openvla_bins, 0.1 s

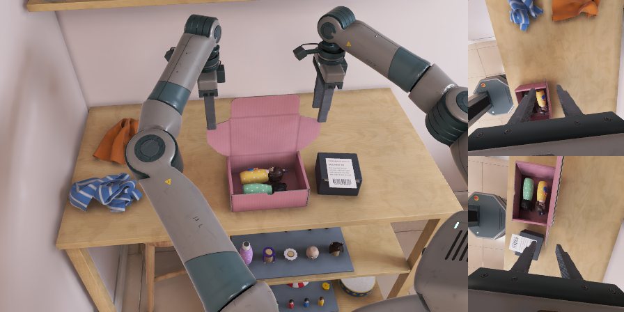R 240 -127 1161, -1 71 71, -9 -71 70, 52. L -63 -106 1143, 3 70 71, -9 -71 70, 55. Base. Camera 1768, -1 -71 -71

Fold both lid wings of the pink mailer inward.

125 134 134 128 133 122 103 131 134 134 129 124 133 110 128 128 128
